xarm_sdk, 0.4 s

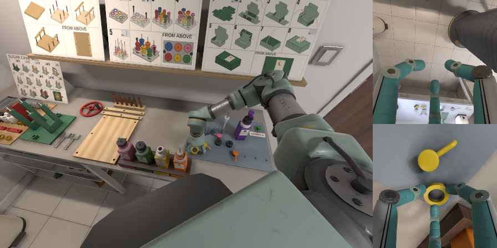R 415 -237 28, 0 0 -100, -80 60 0, 39, tips 0 -26 146, 25 15 146, -24 13 146. L 269 425 584, 0 0 -100, 5 -100 0, 40, tips 0 28 146, 24 -14 146, -24 -14 146. Head -25 50. Camera 94 -32 692, 58 -28 -77, -43 -90 0
right.set_servo_cartesian([415.4, -236.6, 27.9, 179.8, -0.1, -127.1])
right.set_gripper_position(231)
right.move_thumb(0.0, -25.8, 146.1)
right.move_index(24.8, 15.0, 146.3)
right.move_middle(-23.6, 13.4, 146.2)
left.set_servo_cartesian([269.3, 424.8, 584.0, -179.8, 0.1, 2.8])
left.set_gripper_position(238)
left.move_thumb(0.0, 28.0, 146.4)
left.move_index(23.9, -14.0, 146.2)
left.move_middle(-24.1, -13.9, 146.2)
head.move(-25.4, 50.0)

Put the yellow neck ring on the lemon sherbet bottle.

right.set_servo_cartesian([424.8, -194.4, 100.5, 179.8, -0.1, -127.1])
right.set_gripper_position(144)
right.move_thumb(0.0, -16.5, 143.1)
right.move_index(12.8, 7.0, 141.3)
right.move_middle(-12.2, 7.0, 141.8)
left.set_servo_cartesian([268.9, 424.4, 584.3, -179.8, 0.1, 2.8])
left.move_thumb(0.0, 28.2, 146.4)
left.move_index(24.3, -14.1, 146.3)
left.move_middle(-24.4, -14.2, 146.3)
